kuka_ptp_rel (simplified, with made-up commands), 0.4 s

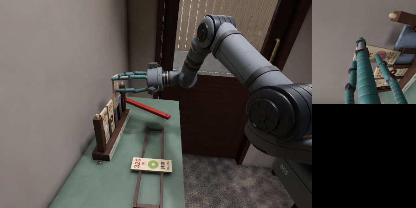R joints 11 57 60 91 80 87 -141, 654 -411 246, 99 0 -14, -8 -79 -60, 65. Torso joints 786. Camera 446 254 515, 5 -88 -48, -100 -8 5

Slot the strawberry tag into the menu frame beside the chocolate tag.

PTP_REL {A1 -1.84, A2 1.87, A3 0.69, A4 1.18, A5 1.02, A6 0.39, A7 -4.72}
GRIP(55.3)
